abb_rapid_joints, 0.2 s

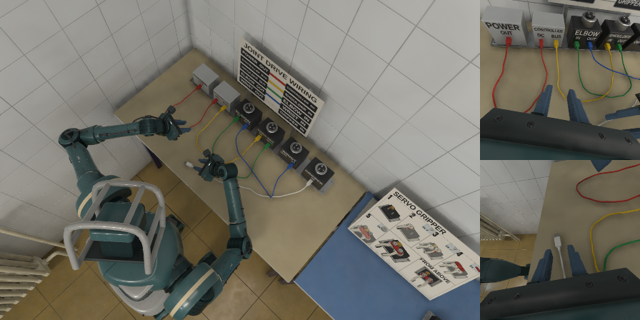R joints 43 1 -50 86 67 -78 -44, 412 155 865, -15 71 -69, 98 21 0, 30. L joints 25 71 -26 125 54 -62 31, 483 300 936, 67 -17 -72, -25 -97 -1, 30. Torso joints 357. Base. Camera 133 -287 2262, 28 22 -93, 68 -73 3
T_ROB_R: MoveAbsJ [42.6,0.9,-49.5,85.5,67.3,-78.3,-44.3], vmax, fine, tool0;
T_ROB_R: g_MoveTo 29.7;
T_ROB_L: MoveAbsJ [24.9,71.0,-25.9,125.4,54.1,-61.9,31.1], vmax, fine, tool0;
T_ROB_L: g_MoveTo 29.8;
Set_torso [356.6];
Set_base [0.0,0.0,0.0];

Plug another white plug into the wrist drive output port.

T_ROB_R: MoveAbsJ [41.5,-1.0,-51.3,82.8,65.8,-76.0,-45.7], vmax, fine, tool0;
T_ROB_L: MoveAbsJ [24.8,71.1,-25.9,125.3,54.1,-61.8,31.1], vmax, fine, tool0;
